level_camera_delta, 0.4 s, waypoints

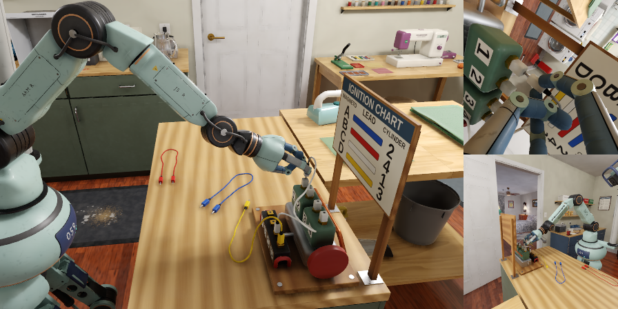R 186 460 732, 87 48 10, 47 -88 6, 18, tips 0 28 103, 11 -1 143, -11 -1 143. Base. Camera 1514, 0 50 87, 100 1 0

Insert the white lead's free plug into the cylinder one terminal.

R499518499500496501505t500500500i474496484m526496484 B500500500
